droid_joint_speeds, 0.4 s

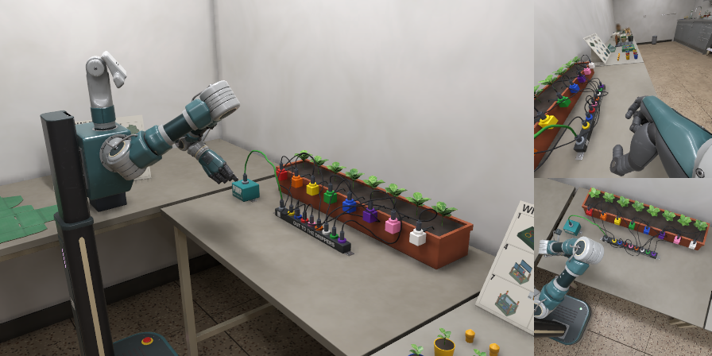R joints 126 28 -128 136 -98 106 37, 429 -183 183, 65 -17 -74, -26 -97 0, 34, tips 15 13 110, 15 80 110, 6 44 74, -10 40 66, -22 39 59. Torso joints 626. Base. Camera -429 -1710 836, 51 78 -35, 83 -56 -4

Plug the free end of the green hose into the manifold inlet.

done
